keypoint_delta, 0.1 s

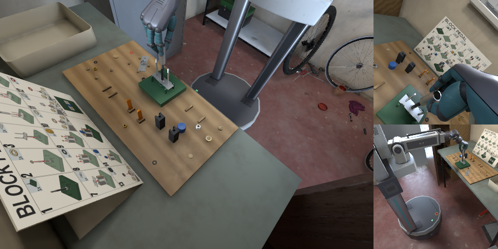R -37 331 448, 0 100 0, -57 0 -82, 14, tips 15 32 122, 23 61 122, 6 60 123, -8 28 64, -17 31 56. Base. Camera 1325, 9 86 50, 99 -11 0

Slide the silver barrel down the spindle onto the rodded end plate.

R500515500492501489507501512t501513496i500494499m500492497r500500499l501500501
